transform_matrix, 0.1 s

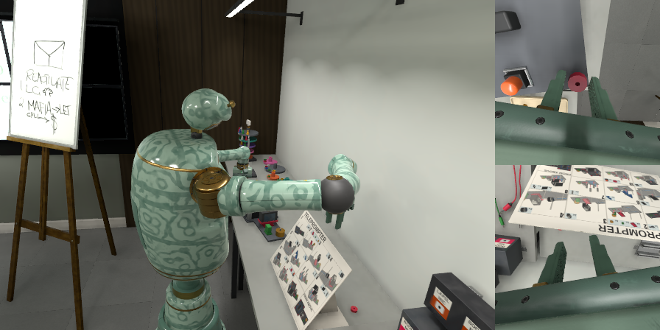R 488 -194 359, 0 0 -100, -20 98 0, 34. L 428 606 155, 0 0 -100, -93 37 0, 34. Base. Camera -153 -986 919, 34 88 -35, 94 -34 4
right matrix: -0.980 -0.199 -0.004 0.488 -0.199 0.980 0.002 -0.194 0.003 0.003 -1.000 0.359; gripper: 0.034
left matrix: -0.366 -0.931 -0.004 0.428 -0.931 0.366 -0.001 0.606 0.002 0.003 -1.000 0.155; gripper: 0.034
base: 0.000 0.000 0.000

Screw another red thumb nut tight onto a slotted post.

left matrix: -0.325 -0.946 -0.002 0.428 -0.946 0.325 0.003 0.606 -0.002 0.003 -1.000 0.156; gripper: 0.014
